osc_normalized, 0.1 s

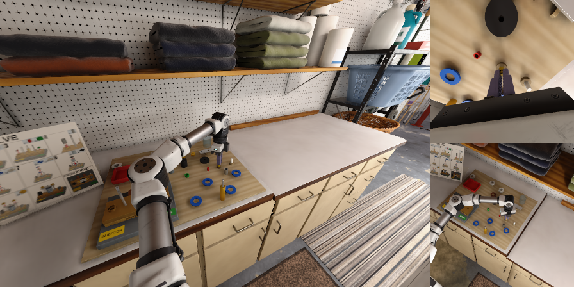R 788 -284 48, -1 1 -100, 72 -70 -1, 6. Base. Camera 253 -35 505, 79 -33 -51, -39 -92 0

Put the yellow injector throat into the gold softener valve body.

[-0.009, 0.035, 0.064, 0.000, 0.000, 0.000, 1.00, 0.000, 0.000, 0.000]
